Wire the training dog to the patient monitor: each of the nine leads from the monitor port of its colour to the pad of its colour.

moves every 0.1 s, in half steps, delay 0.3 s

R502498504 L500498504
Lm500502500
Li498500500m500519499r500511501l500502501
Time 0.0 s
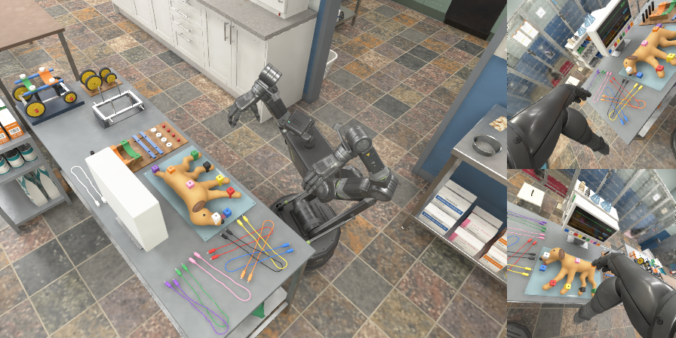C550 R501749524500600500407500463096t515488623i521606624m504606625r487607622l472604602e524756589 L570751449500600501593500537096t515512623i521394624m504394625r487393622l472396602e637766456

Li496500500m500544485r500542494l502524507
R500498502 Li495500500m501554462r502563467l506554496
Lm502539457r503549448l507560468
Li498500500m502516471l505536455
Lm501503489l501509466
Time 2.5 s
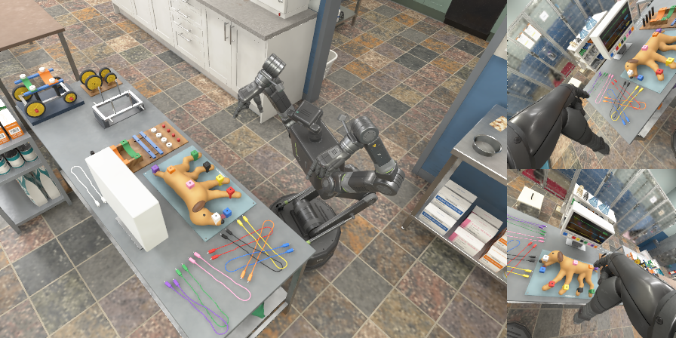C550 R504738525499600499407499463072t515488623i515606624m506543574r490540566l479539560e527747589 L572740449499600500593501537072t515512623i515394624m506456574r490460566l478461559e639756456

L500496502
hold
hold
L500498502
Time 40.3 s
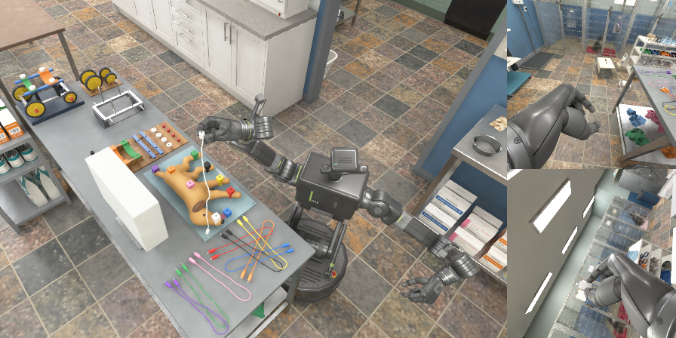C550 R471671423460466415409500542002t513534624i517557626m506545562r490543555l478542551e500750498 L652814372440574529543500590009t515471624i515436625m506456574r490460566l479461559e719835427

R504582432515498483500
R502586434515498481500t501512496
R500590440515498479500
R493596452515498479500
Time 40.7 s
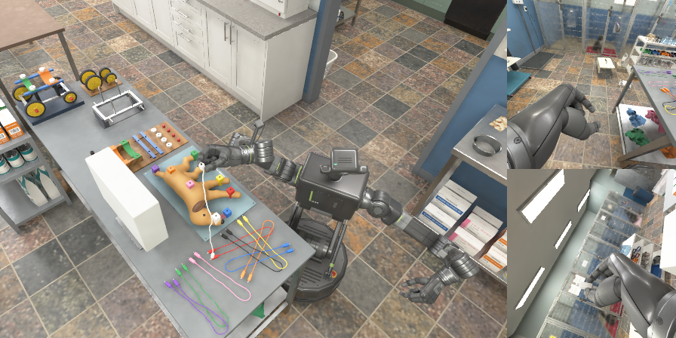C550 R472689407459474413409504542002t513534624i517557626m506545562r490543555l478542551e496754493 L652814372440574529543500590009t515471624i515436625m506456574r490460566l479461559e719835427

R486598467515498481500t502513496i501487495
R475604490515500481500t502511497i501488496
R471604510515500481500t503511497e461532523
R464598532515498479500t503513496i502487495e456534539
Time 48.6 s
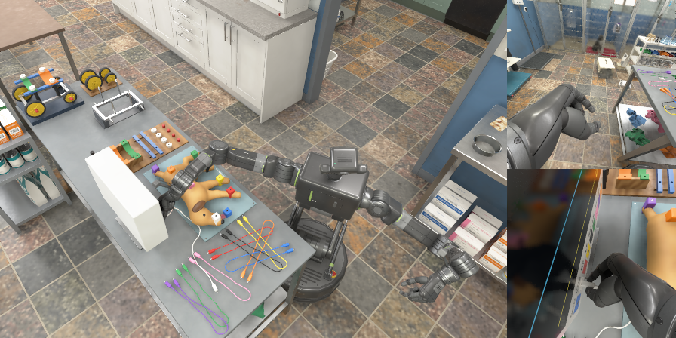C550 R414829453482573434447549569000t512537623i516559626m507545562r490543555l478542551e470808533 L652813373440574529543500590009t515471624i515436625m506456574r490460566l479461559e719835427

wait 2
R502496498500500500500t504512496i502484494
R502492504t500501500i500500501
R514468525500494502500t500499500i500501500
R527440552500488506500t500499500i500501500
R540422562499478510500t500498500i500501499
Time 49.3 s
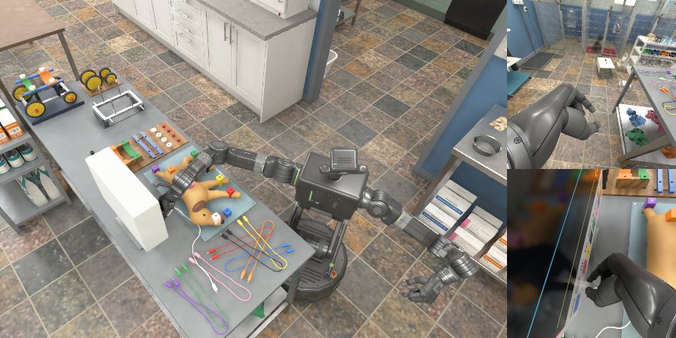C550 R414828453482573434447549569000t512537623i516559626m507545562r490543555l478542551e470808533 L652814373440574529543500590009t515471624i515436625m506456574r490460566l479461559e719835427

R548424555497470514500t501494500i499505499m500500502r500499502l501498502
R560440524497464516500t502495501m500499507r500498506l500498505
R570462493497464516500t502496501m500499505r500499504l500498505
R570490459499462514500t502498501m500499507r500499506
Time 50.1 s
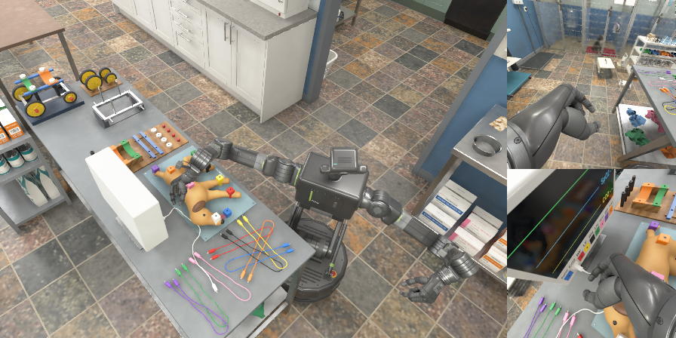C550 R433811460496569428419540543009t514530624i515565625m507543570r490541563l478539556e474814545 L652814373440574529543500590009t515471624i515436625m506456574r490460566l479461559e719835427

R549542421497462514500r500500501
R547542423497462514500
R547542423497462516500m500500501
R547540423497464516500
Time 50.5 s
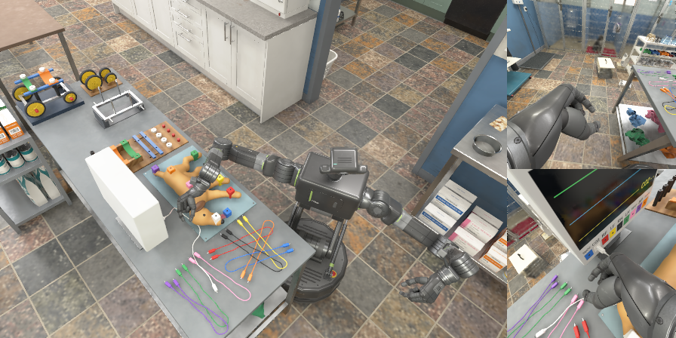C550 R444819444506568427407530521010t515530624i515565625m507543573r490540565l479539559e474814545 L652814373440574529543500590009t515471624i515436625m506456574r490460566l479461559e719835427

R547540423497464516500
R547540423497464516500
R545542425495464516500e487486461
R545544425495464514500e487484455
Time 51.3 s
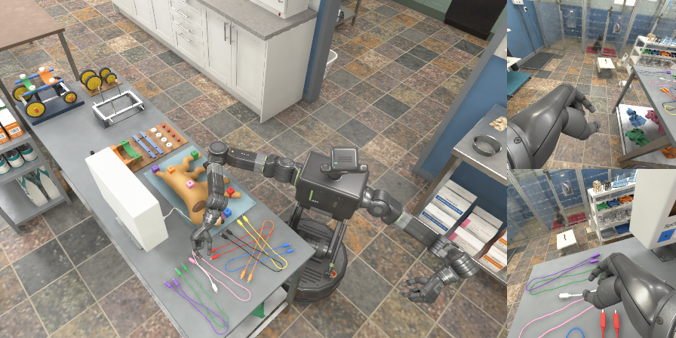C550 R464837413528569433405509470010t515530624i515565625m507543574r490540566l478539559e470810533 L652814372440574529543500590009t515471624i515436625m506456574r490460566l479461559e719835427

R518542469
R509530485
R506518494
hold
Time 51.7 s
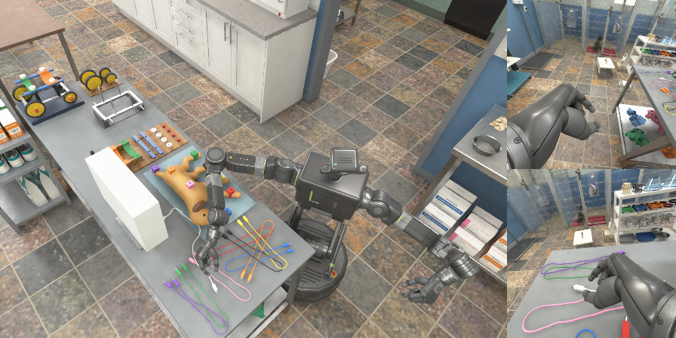C550 R471847400534571439413500451010t515530624i515565625m507543574r490540566l478539559e468808521 L652814372440574529543500590009t515471624i515436625m506456574r490460566l479461559e719835427

hold
R498498502
hold
hold
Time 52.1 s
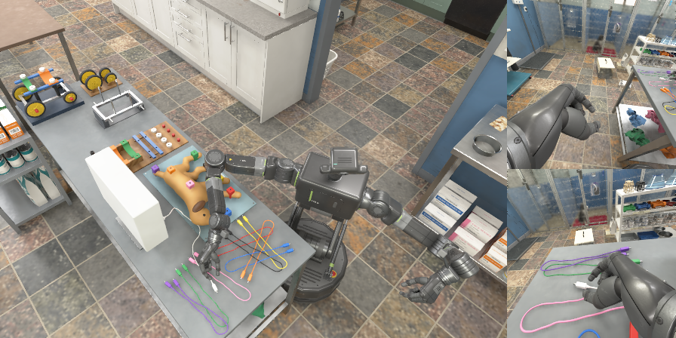C550 R472851399534571438413500451010t515530624i515565625m507543574r490540566l478539559e467809519 L652814372440574529543500590009t515471624i515436625m506456574r490460566l479461559e719835427

hold
hold
R500498504
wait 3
R503514478500496500500
R505528456500494500500
R505536458
R503530480
R500520498
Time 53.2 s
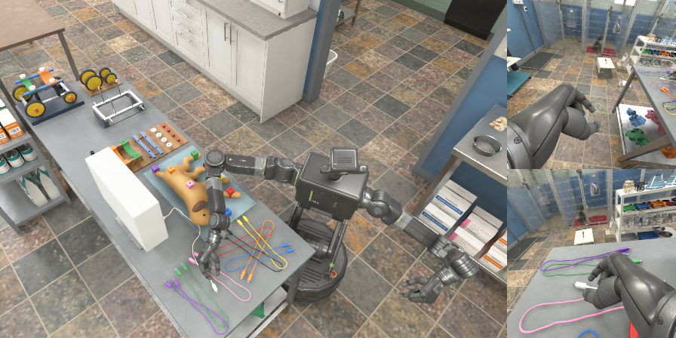C550 R472852398535571439413500451010t515530624i515565625m507543574r490540566l478539559e467809517 L652814372440574529543500590009t515471624i515436625m506456574r490460566l479461559e719835427

R500510504
R498502502
hold
R500500500
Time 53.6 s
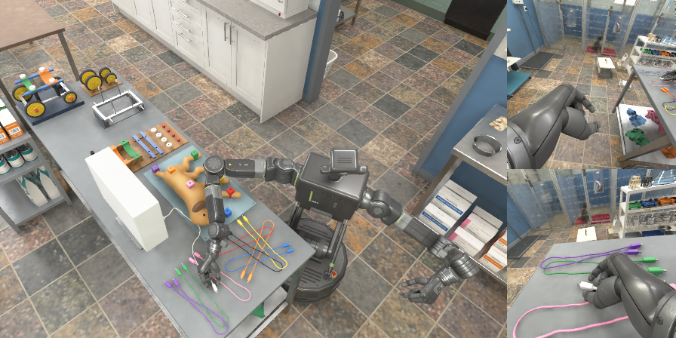C550 R473858392536571440414500449010t515530624i515565625m507543574r490540566l478539559e467810511 L652814372440574529543500590009t515471624i515436625m506456574r490460566l479461559e719835427

hold
hold
hold
Rt500505500i500495500
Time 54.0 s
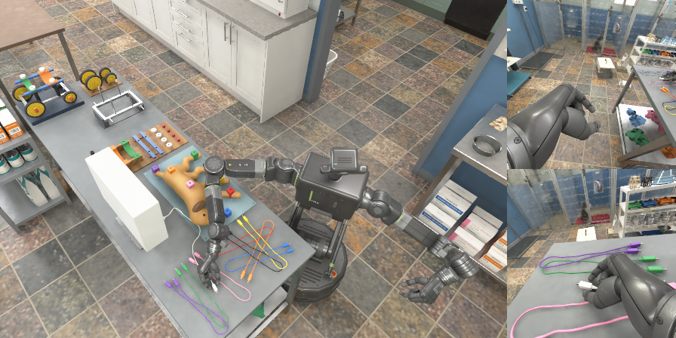C550 R473859392536571439414500449010t515530624i515565625m507543574r490540566l478539559e467811511 L652814372440574529543500590009t515471624i515436625m506456574r490460566l479461559e719835427

R498496502
Ri500495500
Rt500504500i500495500
Rt500504500
R500496502t501509497i502490497m500500499r500500499
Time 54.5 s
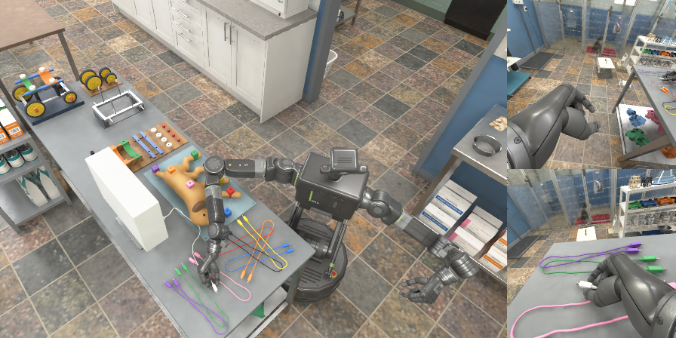C550 R472859392536571439414500449004t515534624i515561626m507543574r490540566l478539559e467811511 L652814372440574529543500590009t515471624i515436625m506456574r490460566l479461559e719835427

R500480502t502520493i504480492m500500497r500500497l501501498
R500462502502498502500t503527488i505472487
R502444502505496508500t503527489m500500497r500500497l501500497e502470500
R502436502507492516500m500500497r500500497l500500498
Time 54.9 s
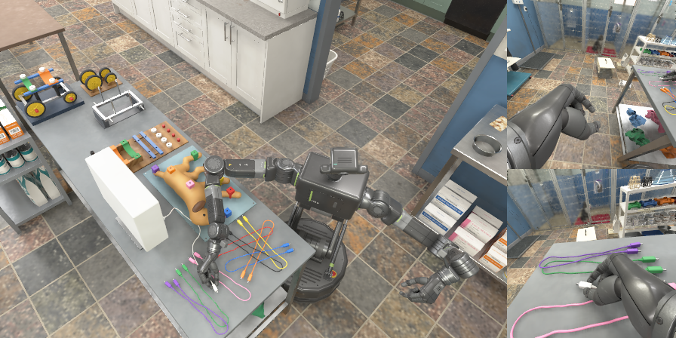C550 R472859392536571439414500449001t515535624i516558626m507543574r490540565l479539559e467811511 L652814372440574529543500590009t515471624i515436625m506456574r490460566l479461559e719835427

R504432500510486523500m500500497r500500497l500500498
R502436498514482527500m500500497r500500497l500500498
R502438498514480529500
R502438498514480531500m500500497r500501497l500501498
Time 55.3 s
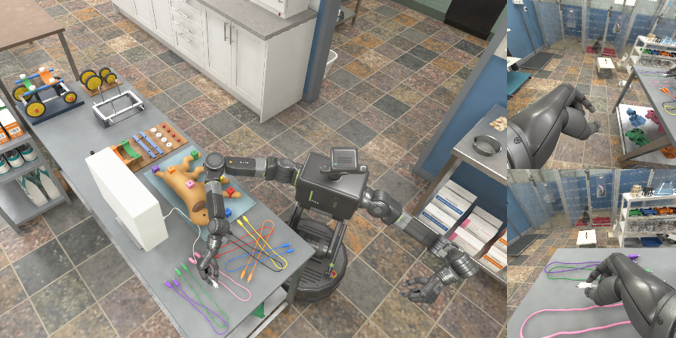C550 R473848392533575443416496446000t512536624i517557626m507543570r490540561l479540556e467806511 L652814372440574529543500590009t515471624i515436625m506456574r490460566l479461559e719835427

R504436500514482531500
R504436500514482531500m500500497l500501498
R504436500514482531500m500501498r499501498l500501498
R504438498514480531500e511462481
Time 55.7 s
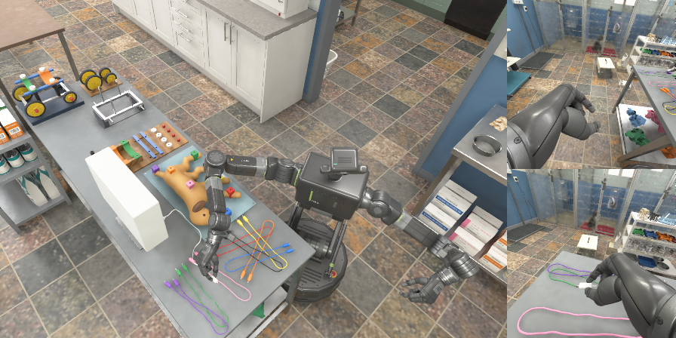C550 R473837392523586455426485434000t512536624i517557626m507543566r490541558l479540553e468800509 L652814372440574529543500590009t515471624i515436625m506456574r490460566l479461559e719835427

R504438498514480531500e513460479 L500498502
R504440500514482531500m500501499r500502499e513462483
R506438502514482531500
R506440502514482531500
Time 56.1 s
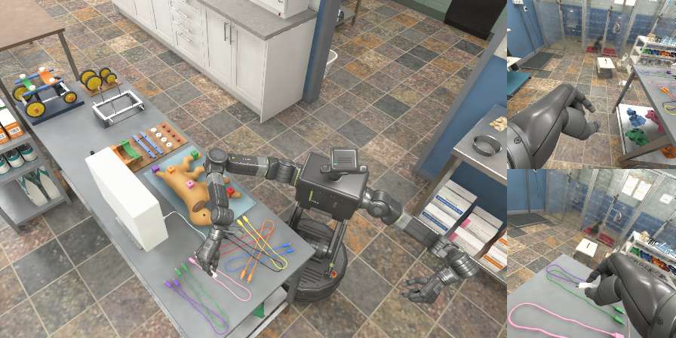C550 R473825392509594466439478424000t512536624i517557626m507544564r490542556l478542551e470793506 L652814372440574529543500590009t515471624i515436625m506456574r490460566l479461559e719835427

R508438501514482531500
R512440501514482531500
R518442503514482531500
R524448506514482531500
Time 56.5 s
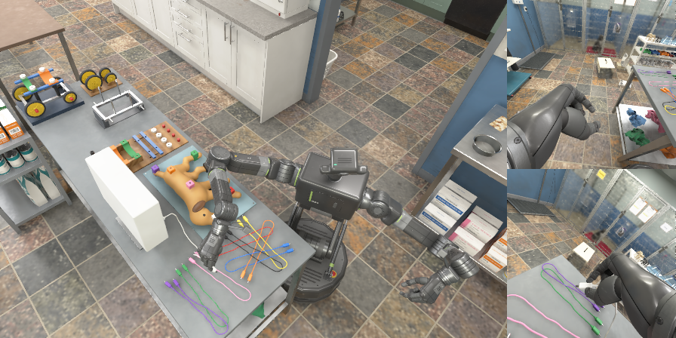C550 R473813392491597476455474414000t512536624i517557626m507545563r490543555l478542551e473786502 L652814372440574529543500590009t515471624i515436625m506456574r490460566l479461559e719835427

R537464510514480529500
R547484513516480529500
R551510515516480531500e514476493
R549528515514482531500
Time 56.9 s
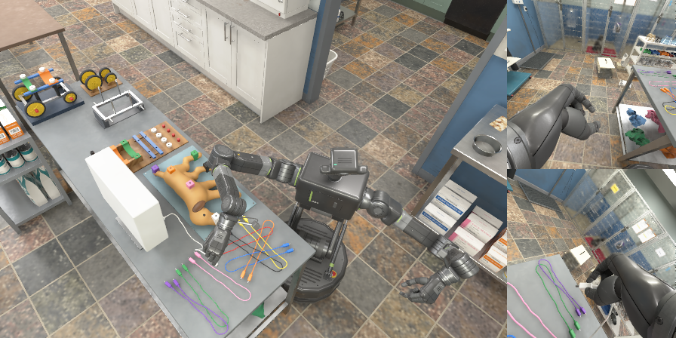C550 R476803392475595482470475408000t512536624i517557626m507545563r490543555l478542551e476780499 L652814372440574529543500590009t515471624i515436625m506456574r490460566l479461559e719835427

R543540513514482531500
R535546512514482529500
R529552508514482529500
R523552509514482527500
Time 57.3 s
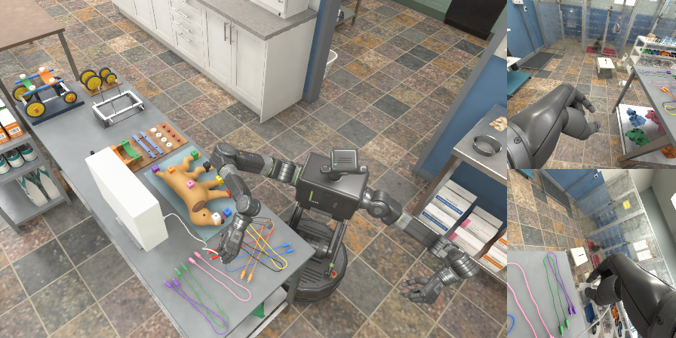C550 R486805395455588488490481402000t512536624i517557626m507545563r490543555l478542551e478775497 L652814372440574529543500590009t515471624i515436625m506456574r490460566l479461559e719835427

R514534505509488517500
hold
hold
R498496504500500500500
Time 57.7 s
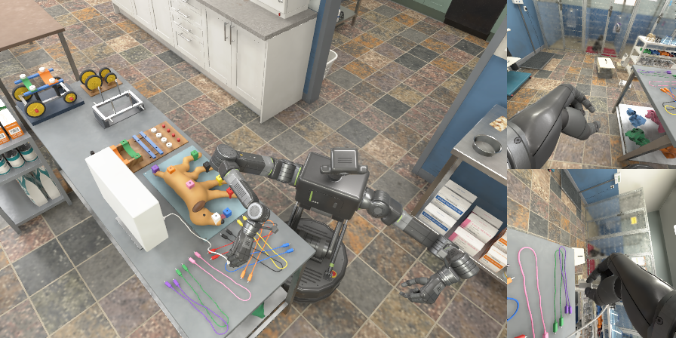C550 R491814396440579489505490401000t512536624i517557626m507545563r490543555l478542551e479775494 L652814372440574529543500590009t515471624i515436625m506456574r490460566l479461559e719835427

hold
hold
hold
B497498499
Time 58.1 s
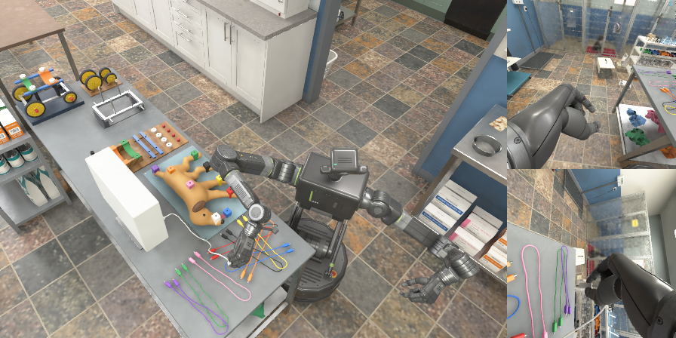C550 R491815397439578489506491401000t512536624i517557626m507545563r490543555l478542551e479775494 L652814372440574529543500590009t515471624i515436625m506456574r490460566l479461559e719835427

B489493496
B478485492
B467478488
B458472485
R498498506 B451468483
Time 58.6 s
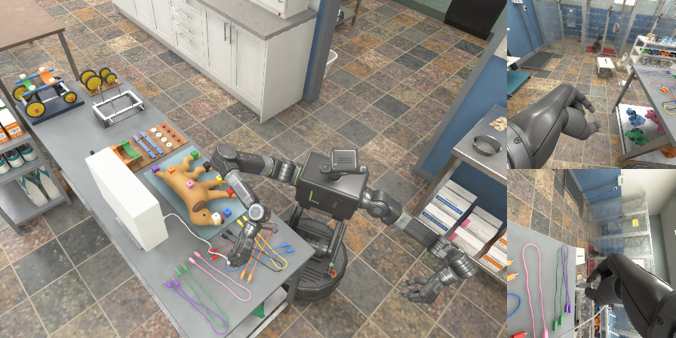C550 R491815398438578490505492400000t512536624i517557626m507545563r490543555l478542551e479775497 L652814373440574529543500590009t515471624i515436625m506456574r490460566l479461559e718835428

B447466482
B447466481
B450467482
B456471484
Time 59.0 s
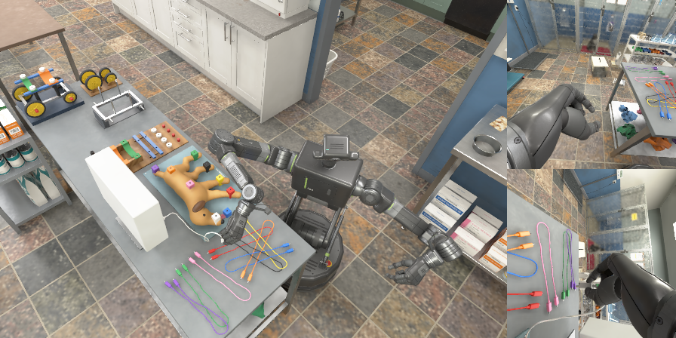C550 R483815424438578492501491400000t512536624i517557626m507545563r490543555l478542551e475775523 L642813393441574531547500588009t515471624i515436625m506456574r490460566l479461559e712835444

B463476487
B473482490
B485489494
hold
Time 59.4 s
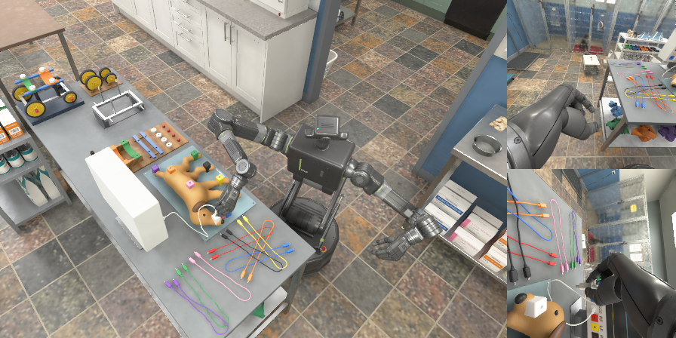C550 R474815457438578495496491400000t512536624i517557626m507545563r490543555l478542551e472775554 L632813417443575534552500586009t515471624i515436625m506456574r490460566l479461559e704835464

hold
hold
hold
hold
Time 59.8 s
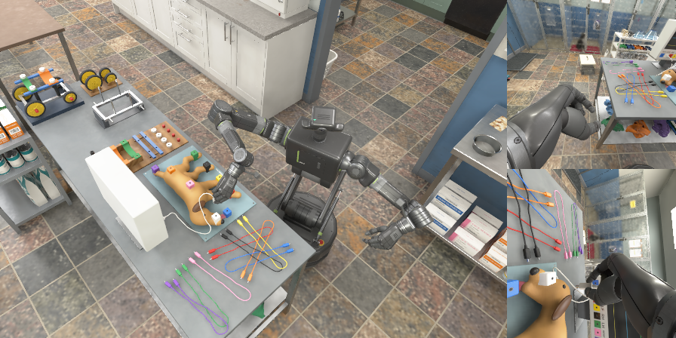C550 R471815469438578496494491401000t512536624i517557626m507545563r490543555l478542551e471775566 L628813426444575535553500585009t515471624i515436625m506456574r490460566l479461559e701835471

hold
hold
hold
hold
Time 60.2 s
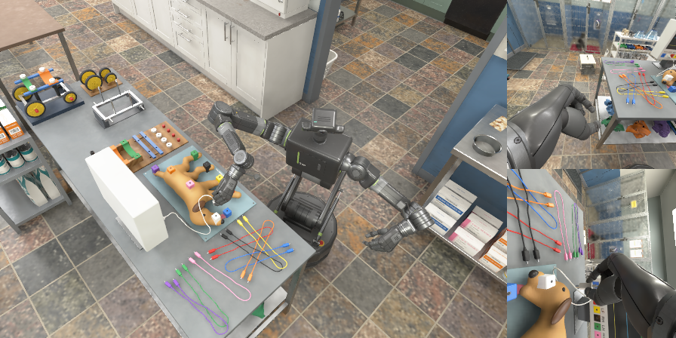C550 R472815467438578497494491401000t512536624i517557626m507545563r490543555l478542551e471775566 L629814424443574536553500585009t515471624i515436625m506456574r490460566l479461559e701835471

hold
hold
R504518504505494510500
R508540501511488519500
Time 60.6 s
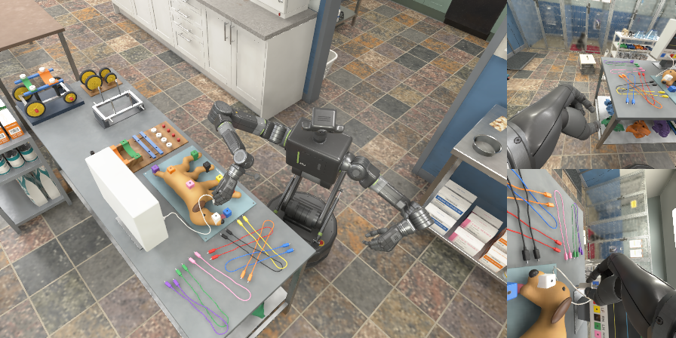C550 R472815467438578497494491401000t512536624i517557626m507545563r490543555l478542551e471775566 L629814424443574536553500585009t515471624i515436625m506456574r490460566l479461559e701835471

R508554499514484523500
R506554500511486519500
R502546502507492512500
R500538502
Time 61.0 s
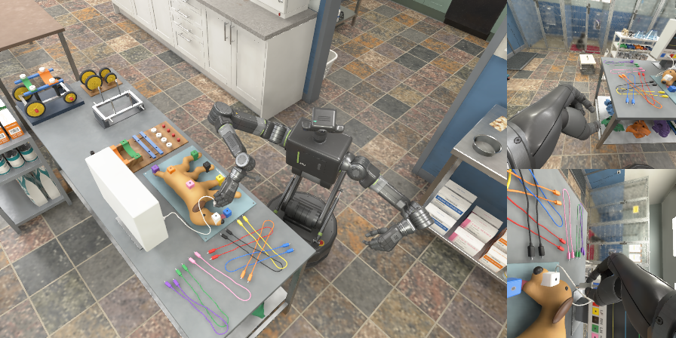C550 R473820467432573497500496400000t512536624i517557626m507545563r490543555l478542551e471776564 L629814424443574536553500585009t515471624i515436625m506456574r490460566l479461559e701835471

R500524500
R500514500
hold
R498500502
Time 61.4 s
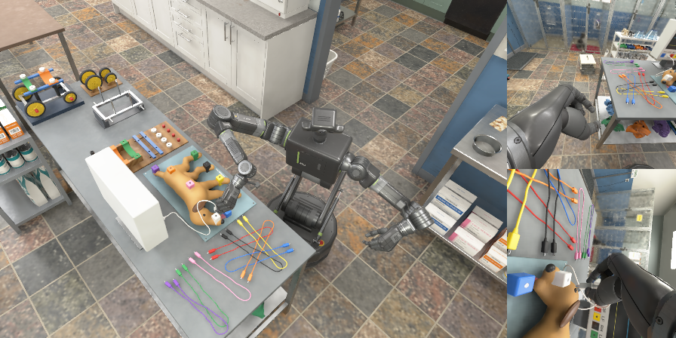C550 R473829467427568497505500400000t512536624i517557626m507545563r490543555l478542551e470778561 L629814424443574536553500585009t515471624i515436625m506456574r490460566l479461559e701835471

hold
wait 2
R500502502490500499500
R500506502480500499500
R500510504474500498500
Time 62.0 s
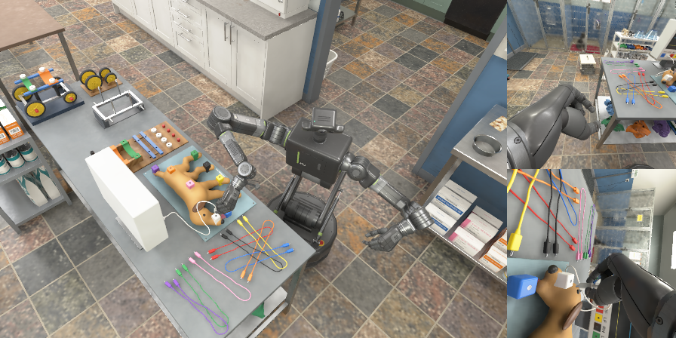C550 R473830467427568497505500400000t512536624i517557626m507545563r490543555l478542551e470779560 L629814424443574536553500585009t515471624i515436625m506456574r490460566l479461559e701835471

R500510504476500498500
R500508504484500499500
R500510502
R498510502
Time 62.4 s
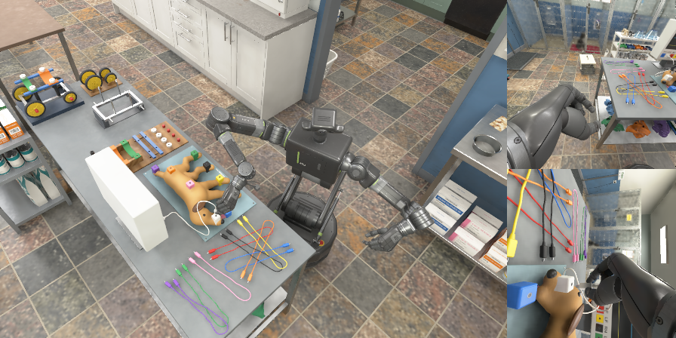C550 R473832466427568488505487401000t512536624i517557626m507545563r490543555l478542551e468782563 L629814424443574536553500585009t515471624i515436625m506456574r490460566l479461559e701835471

R498512502
R498510504
R498510504
Rt507526489i503474488
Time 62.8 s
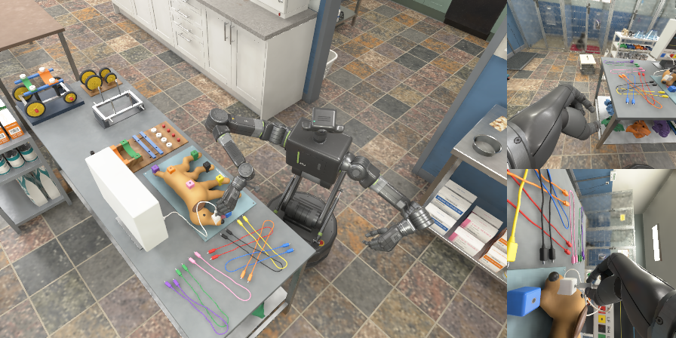C550 R473834466427567485505482402000t512536624i517557626m507545563r490543555l478542551e467785564 L629814424443574536553500585009t515471624i515436625m506456574r490460566l479461559e701835471

hold
R496504504
hold
hold
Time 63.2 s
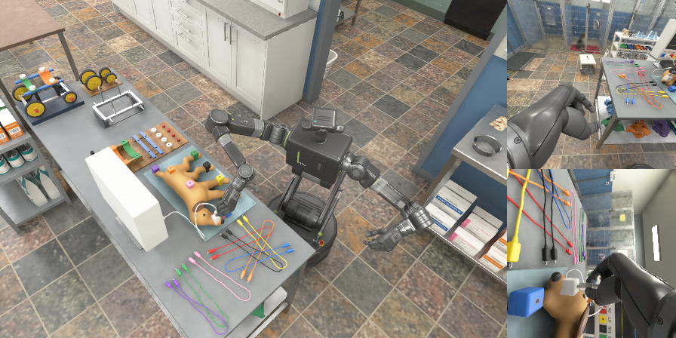C550 R473835466427567484505482402000t512537624i518557626m507545563r490543555l478542551e467786563 L629814424443574536553500585009t515471624i515436625m506456574r490460566l479461559e701835471

hold
hold
R497508508t508526489i503471486
R497510512t508527488
R495514512i504471485
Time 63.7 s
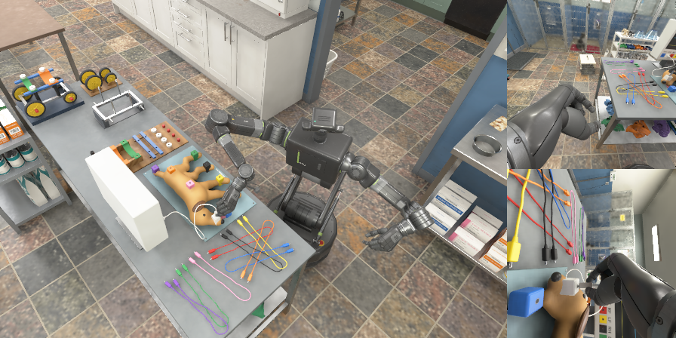C550 R473835466427567484505482402000t512537624i518558626m507545563r490543555l478542551e467786563 L629814424443574536553500585009t515471624i515436625m506456574r490460566l479461559e701835471

R495516510
R495516508i505471486
R495516508
R495516510
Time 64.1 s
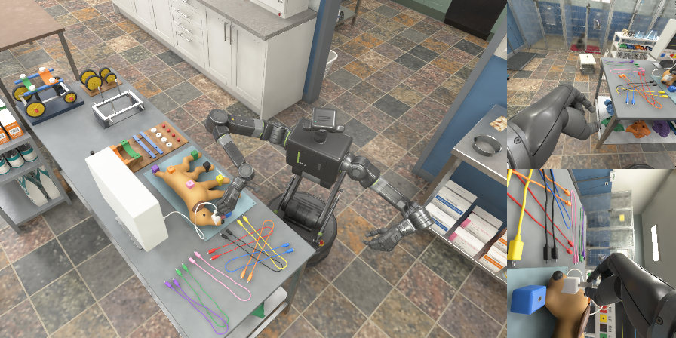C550 R473836467427567484505482402000t512537624i516558626m507545563r490543555l478542551e466787564 L629814424443574536553500585009t515471624i515436625m506456574r490460566l479461559e701835471

R495518510
R493518508e500500500
R490518507e502496498
R492516505t507525489e500502496
